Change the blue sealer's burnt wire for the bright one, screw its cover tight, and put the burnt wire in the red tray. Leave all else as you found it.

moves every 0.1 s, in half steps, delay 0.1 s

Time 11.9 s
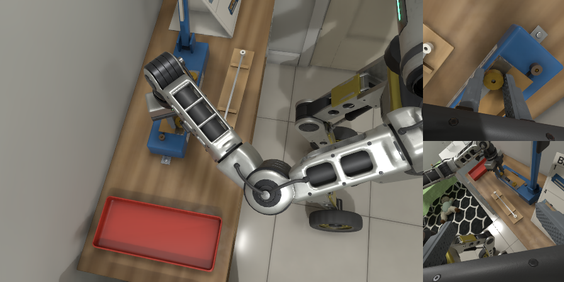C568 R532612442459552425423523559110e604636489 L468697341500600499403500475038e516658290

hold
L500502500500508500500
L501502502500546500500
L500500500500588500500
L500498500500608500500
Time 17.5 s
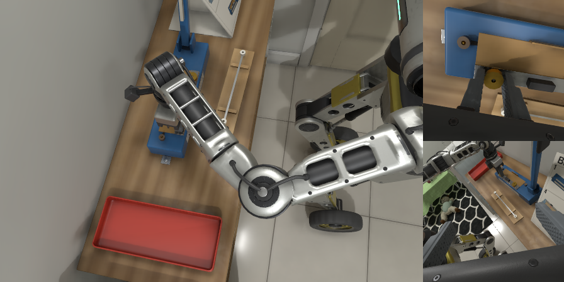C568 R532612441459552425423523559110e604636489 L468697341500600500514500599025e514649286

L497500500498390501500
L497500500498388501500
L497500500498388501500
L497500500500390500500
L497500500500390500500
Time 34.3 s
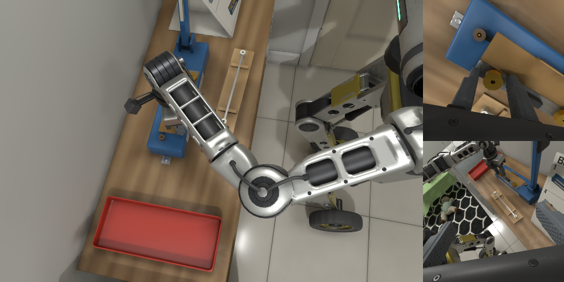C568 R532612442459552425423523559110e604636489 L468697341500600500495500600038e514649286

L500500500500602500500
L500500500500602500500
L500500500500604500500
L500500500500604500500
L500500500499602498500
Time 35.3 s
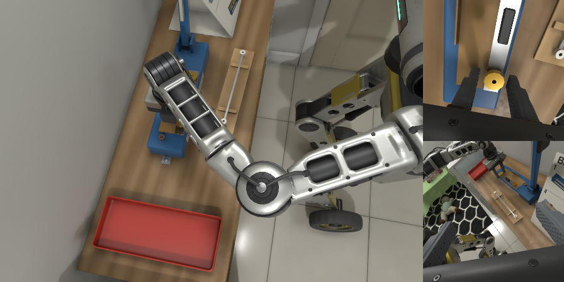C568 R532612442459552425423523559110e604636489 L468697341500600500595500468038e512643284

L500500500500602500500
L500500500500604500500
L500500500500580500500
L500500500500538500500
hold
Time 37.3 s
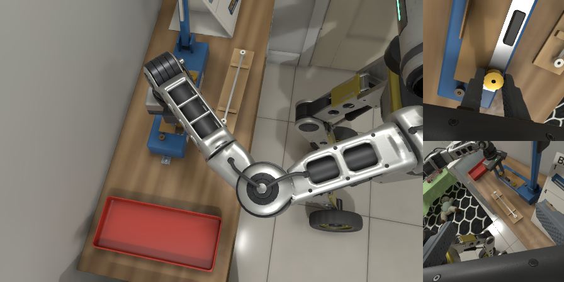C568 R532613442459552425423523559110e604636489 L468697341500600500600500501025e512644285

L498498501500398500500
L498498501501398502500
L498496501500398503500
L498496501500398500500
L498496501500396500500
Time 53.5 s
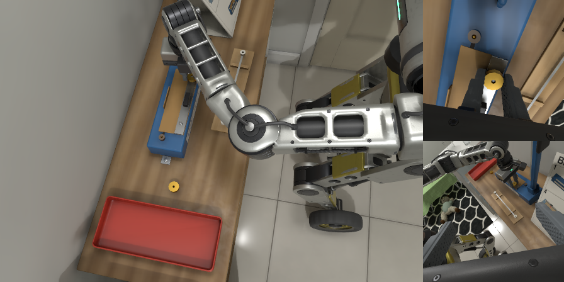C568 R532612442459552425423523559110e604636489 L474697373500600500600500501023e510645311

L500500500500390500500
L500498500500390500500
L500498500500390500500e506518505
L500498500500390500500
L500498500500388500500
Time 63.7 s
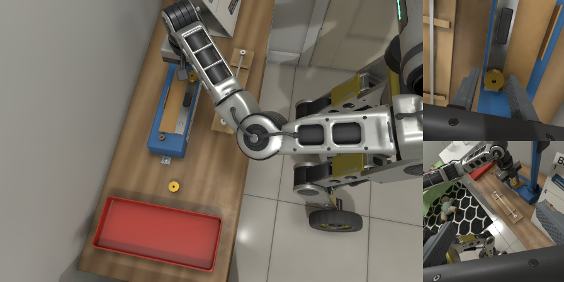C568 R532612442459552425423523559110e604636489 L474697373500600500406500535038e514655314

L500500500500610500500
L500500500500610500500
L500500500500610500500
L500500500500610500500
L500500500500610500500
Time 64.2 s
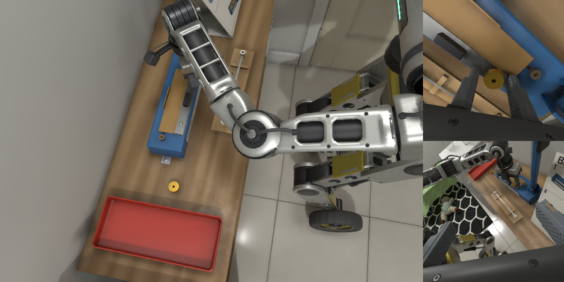C568 R532613442459552425423523559110e604636489 L474697373500600500494500600038e511649312

L499500498500610500500e496492498
L499500498500612500500
L500500500500612500500
L501498502500610500500
L500500500500610500500
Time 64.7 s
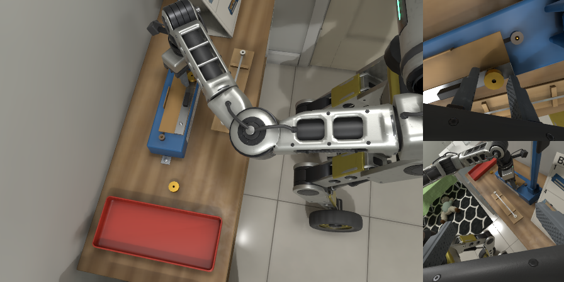C568 R532612442459552425423523559110e604636489 L474697373500600500577500563038e510647311

L500500500500610500500
L500500500500610500500
L500500500500610500500
L500498500502610499500
L500500500499612498500
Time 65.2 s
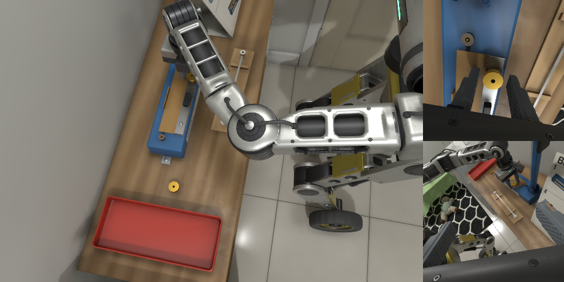C568 R532612442459552425423523559110e604636489 L474697373500600500594500465038e509643310

L500500500500612500500e498498501
L500500500500610500500
L500500500500610500500
L500500500500610500500
L500500500500610500500
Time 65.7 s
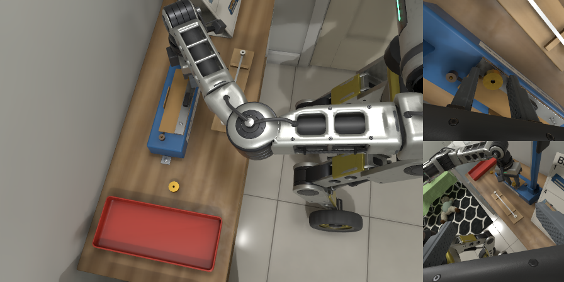C568 R532612442459552425423523559110e604636489 L474697373500600500516500401038e509641310

L500500500500610500500
L500500500500586500500
L500500500500542500500
hold
hold
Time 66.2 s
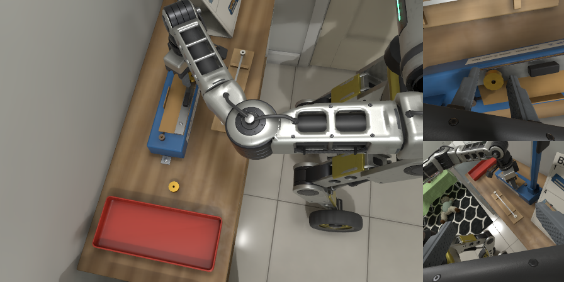C568 R532612442459552425423523559110e604636489 L474697373500600500440500420038e509639309

hold
hold
hold
L500502500
hold
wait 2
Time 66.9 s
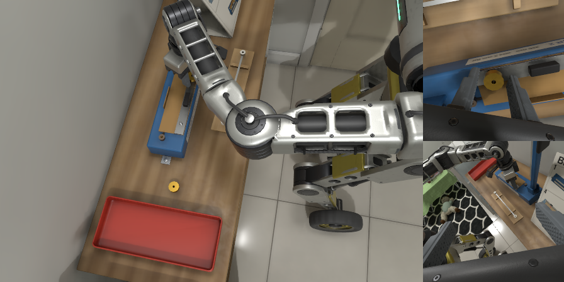C568 R532612442459552425423523559110e604636489 L474697373500600500440500420038e509639309

L500500500500500500481
hold
hold
hold
L500500500500476500495
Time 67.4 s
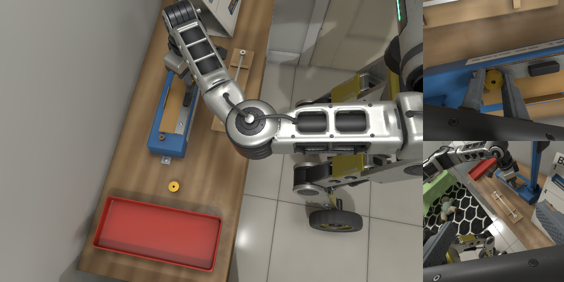C568 R532612442459552425423523559110e604636489 L474697373500600500440500420024e509639309

L500500500500430500500
L500500500500400500500
L500500500500392500500
L500500500500390500500e502514503
L500500500500388500500
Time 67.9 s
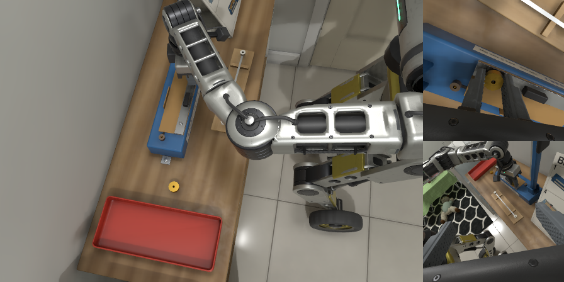C568 R532612442459552425423523559110e604636489 L474697373500600500521500402023e509641310

L500500500500388500500
L500500500500390500500
L500500500500390500500
L500500500500388500500
L502500499500388500500
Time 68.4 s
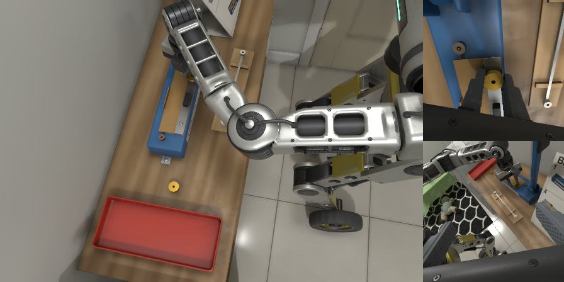C568 R532612442459552425423523559110e604636489 L474697373500600500592500460023e509643310

L502500499500390500500
L502498499500390500500e506516501
L502498499500390500500
L502498499500390500500
L502498499500390500500
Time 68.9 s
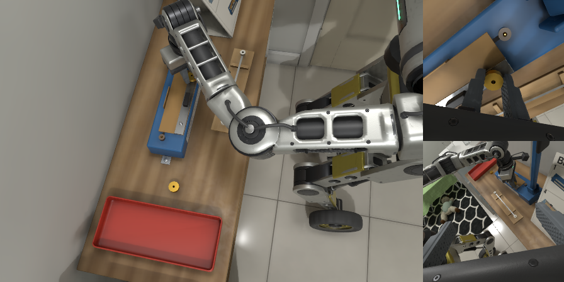C568 R532613442459552425423523559110e604636489 L474697373500600500580500559023e510646311

L502498499500388500500
L502498499500388500500
L502498499500390500500
L503498500500390500500
L503498500500390500500e508520507
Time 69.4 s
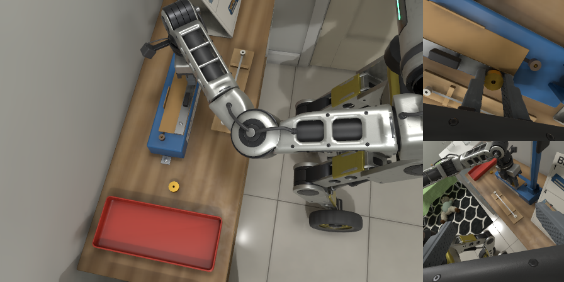C568 R532613442459552425423523559110e604636489 L474697373500600500489500599023e511649312

L503498500500390500500
L503498500500390500500
L503498500500390500500
L503498500500390500500
L501498502500388500500
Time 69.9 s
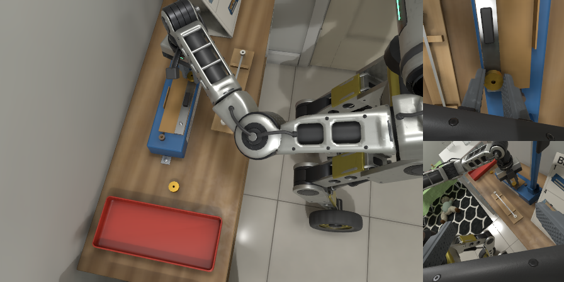C568 R532613442459552425423523559110e604636489 L474697373500600500408500540023e513654313

L501498502500414500500
L501498502500460500500
L501498502500490500500
hold
hold
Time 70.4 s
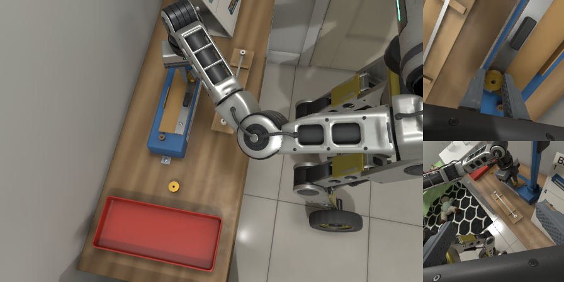C568 R532612441459552425423523559110e604636489 L474697373500600500400500491023e514656315

L501498502500500500515
hold
hold
hold
L499500498500524500500
L499500498500564500500
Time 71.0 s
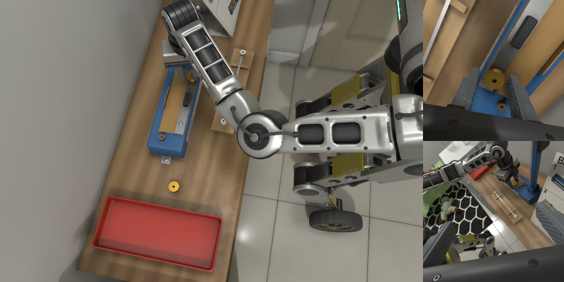C568 R532612442459552425423523559110e604636489 L475697373500600500400500491038e514656315

L499500498500592500500
L500502500500602500500e496492495
L500502500500602500500
L500500500500602500500
L500500500500602500500
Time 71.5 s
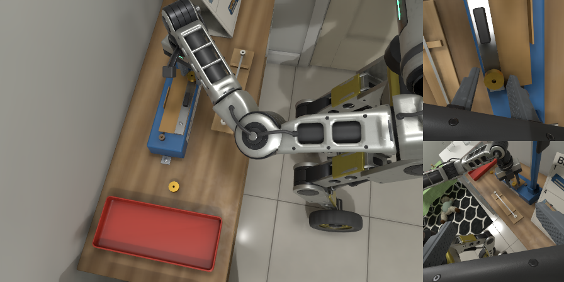C568 R532612442459552425423523559110e604636489 L474697373500600500431500572038e513652313

L500500500500602500500
L500500500502602499500
L500500500502602499500
L500500500500602500500
L500500500500602500500
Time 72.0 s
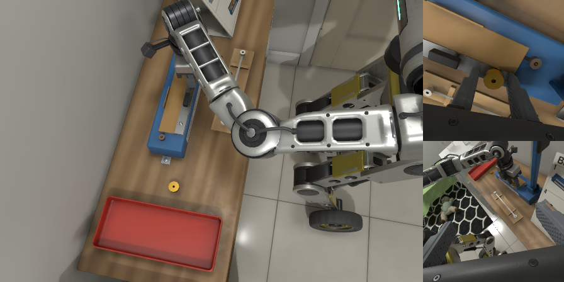C568 R532613442459552425423523559110e604636489 L474697373500600500511500599038e511649311

L500500500500602500500
L500500500500602500500
L500500500500602500500
L500500500500602500500e499496498
L500500500500602500500
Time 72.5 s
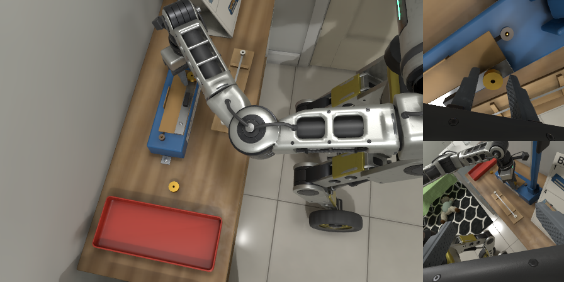C568 R532612442459552425423523559110e604636489 L474697373500600500592500539038e510645311

L500500500502602499500
L500498500502602499500
L500500500500602500500
L500500500500602500500
L500500500500602500500
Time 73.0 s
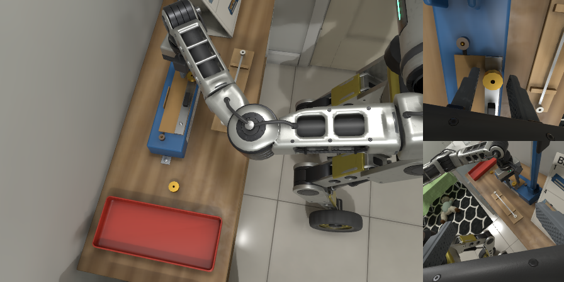C568 R532612442459552425423523559110e604636489 L474697373500600500589500454038e509643310

L500500500500602500500
L500500500500602500500
L500500500500578500500
L499502498500538500500
hold
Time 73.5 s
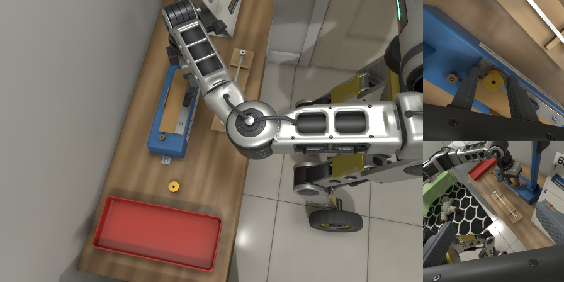C568 R532612442459552425423523559110e604636489 L475697373500600500520500402038e509640310

L500500500
hold
L500500500500500500480
hold
L500500500
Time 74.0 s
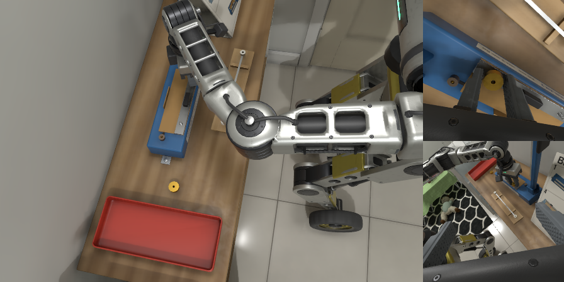C568 R532612442459552425423523559110e604636489 L474697373500600500515500401024e509640310

hold
L500500500500476500500
L500500500500436500493
L500498500500408500504e502514503
L500498500500398500500
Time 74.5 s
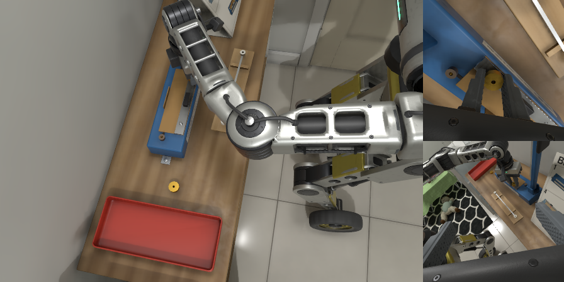C568 R532612442459552425423523559110e604636489 L474697373500600500545500411023e509641310

L500498500500398500500
L500498500500398500500
L502498499500398500500
L502498499500398500500
L502498499500398500500
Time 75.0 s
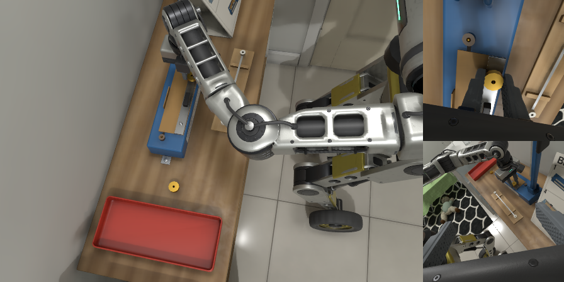C568 R532613442459552425423523559110e604636489 L474697373500600500599500486023e510644310

L502498499500398500500
L502496499500398500500
L502496499500398500500
L502496499500398500500
L502496499500398500500e505516506
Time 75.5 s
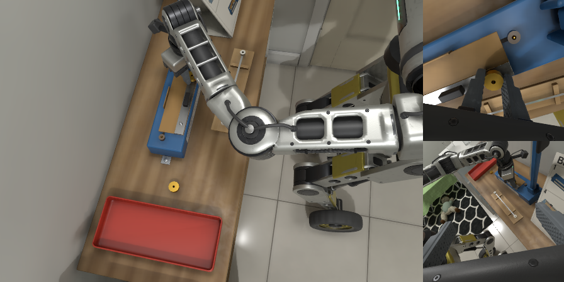C568 R532613442459552425423523559110e604636489 L474697373500600500568500574023e510646310

L502496499500396500500
L502496499500396500500
L502496499500398500500
L502496499500398500500
L503494500500398500500
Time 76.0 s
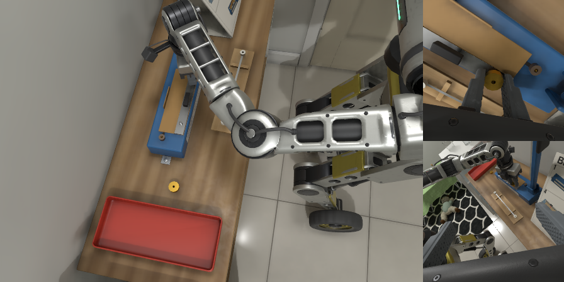C568 R532613442459552425423523559110e604636489 L474697373500600500477500597023e512650312

L501496502500398500500
L501500502500398500500
L500500500500398500500e509520508
L500500500500398500500
L500500500500398500500
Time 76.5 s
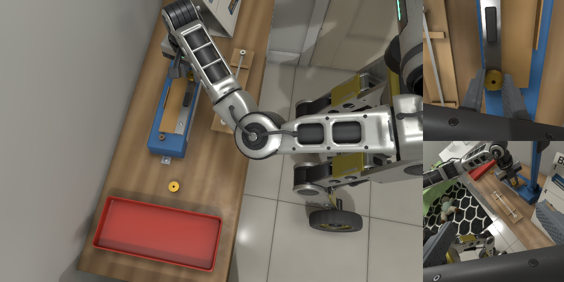C568 R532613442459552425423523559110e604636489 L474696373500600500407500536023e513654313

L500500500500422500500
L500500500500462500500
hold
hold
L500486500500502500508
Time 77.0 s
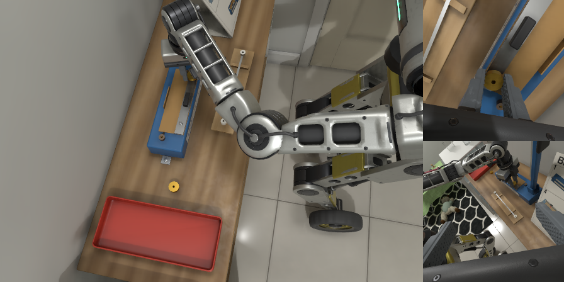C568 R532612442459552425423523559110e604636489 L474696373500600500400500491023e514656315

L500472497
L493466480500512500500
L483470458500526500500
L470484428500544500500e488478439
L459496400500560500500e491476419
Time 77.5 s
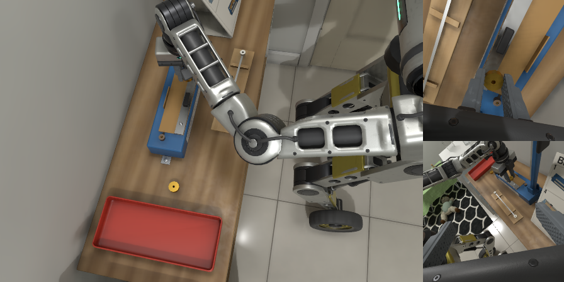C568 R532612442459552425423523559110e604636489 L472689367500600500400500505024e513653311

L454502387500568497500
L452502385500572500500
L454502384500572500500
L453500383500570500500
L451500384498570501500
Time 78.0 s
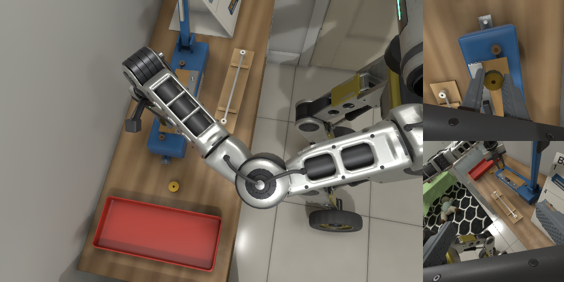C568 R532613442459552425423523559110e604636489 L459690336500600500424500565024e512647290

L454508387498570501500
L461534404501564502500
L471564426501554502500
L484582459498536501500
L493584488498518501500
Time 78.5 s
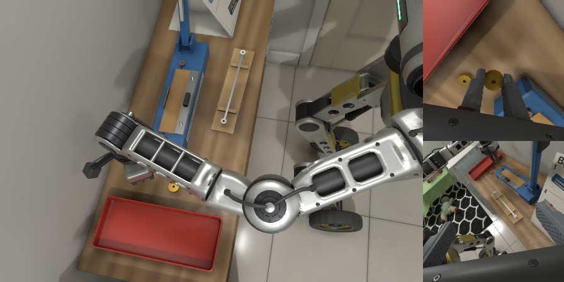C568 R532612441459552425423523559110e604636489 L449699310500600501470499596024e514645280

L498566501
L500540503500504500500
L501518502
hold
hold
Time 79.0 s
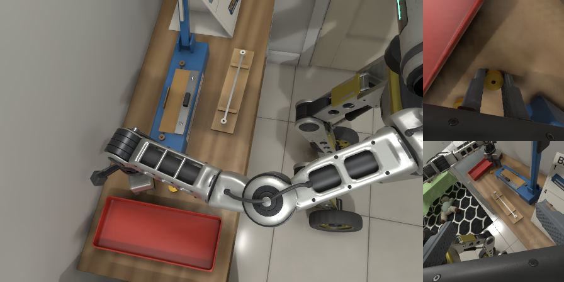C568 R532612442459552425423523559110e604636489 L448712310500600500477500597024e515650283

L500502500500500500530
hold
hold
hold
L501484502
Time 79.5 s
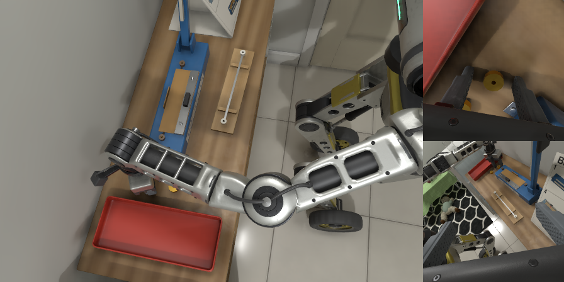C568 R532612442459552425423523559110e604636489 L448712310500600500477500597054e515650283

L500456500
L503426508499504506500
L509406525499510511500
L523418550496514518500
L536452580497520525500
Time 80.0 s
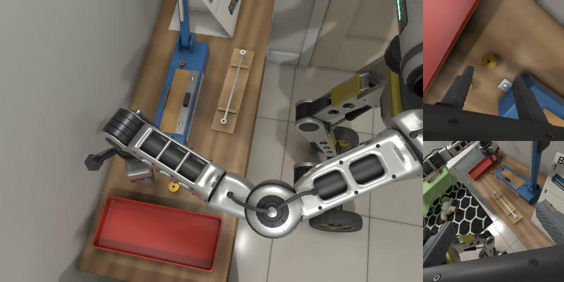C568 R532612441459552425423523559110e604636489 L450695314493600499481499598054e515645278

L545482599496526528500
L549494606498526530500
L551498609499526531500
L551498612502526532500
L546504603503524530500
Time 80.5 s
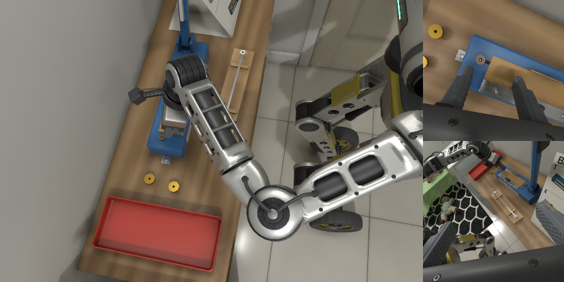C568 R532612442459552425423523559110e604636489 L463691341465594502505500600054e516648277

L539512586504522525500
L527522558503516518500
L512532526502508509500
L502528506501504504500
hold
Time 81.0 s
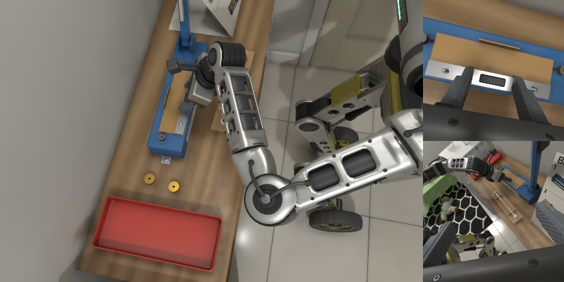C568 R532612442459552425423523559110e604636489 L470696357450586510519500598054e516654283

hold
hold
L500500500
L500500500500500500478
hold
hold
